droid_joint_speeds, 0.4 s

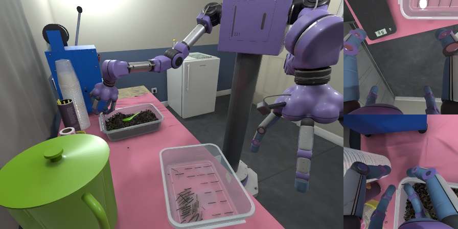R joints 43 17 50 17 -98 -86, 733 -573 844, 13 -45 -88, -24 85 -47, 49, tips 0 -45 179, 33 0 183, 0 24 179, -32 0 182. L joints 56 3 55 41 -137 136, 763 347 984, 5 20 -98, 1 -98 -20, 195, tips 0 110 179, 110 0 179, 0 -110 179, -110 0 179. Camera 1220 286 1276, -71 -53 -46, -59 81 -1

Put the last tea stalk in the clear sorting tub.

[0.00, 0.00, 0.00, 0.00, 0.00, 0.00, 0.75, 0.000, 0.000, 0.000, -0.005, 0.000, 0.000, 0.000, 0.000, 0.000, 0.005, 0.000, 0.000, 0.00, 0.00, 0.00, 0.00, 0.00, 0.00, 0.00, 0.000, 0.000, 0.000, 0.000, 0.000, 0.000, 0.000, 0.000, 0.000, 0.000, 0.000, 0.000]
